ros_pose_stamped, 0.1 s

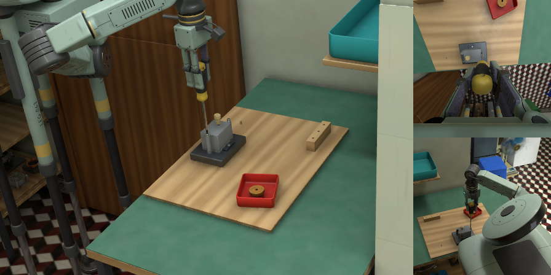R 629 -43 258, 0 0 -100, -10 -100 0, 31. Base. Camera 1503 -1284 1008, -49 70 -52, 85 52 -11
pose: {position: {x: 0.6291, y: -0.0429, z: 0.2582}, orientation: {x: -0.999, y: 0.048, z: -0.002, w: 0.001}}
gripper: {position: 0.0309}
base: {forward: 0.0000, left: 0.0000, turn_left: 0.000}

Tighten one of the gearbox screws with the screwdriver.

pose: {position: {x: 0.6290, y: -0.0441, z: 0.2552}, orientation: {x: -0.988, y: 0.153, z: -0.002, w: 0.002}}
gripper: {position: 0.0000}
base: {forward: 0.0000, left: -0.0002, turn_left: 0.000}
